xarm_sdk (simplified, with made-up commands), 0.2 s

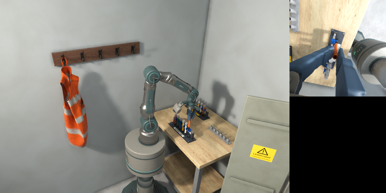R 382 -23 214, 1 0 -100, -99 -17 -1, 13. Base. Camera -385 -1270 1218, 25 84 -49, 96 -29 0
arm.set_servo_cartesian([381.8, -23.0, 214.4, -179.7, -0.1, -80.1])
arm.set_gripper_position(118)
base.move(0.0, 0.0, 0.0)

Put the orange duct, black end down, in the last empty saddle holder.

arm.set_servo_cartesian([384.0, -22.4, 207.3, -179.7, -0.1, -80.1])
arm.set_gripper_position(85)
base.move(-0.2, 0.2, 0.0)
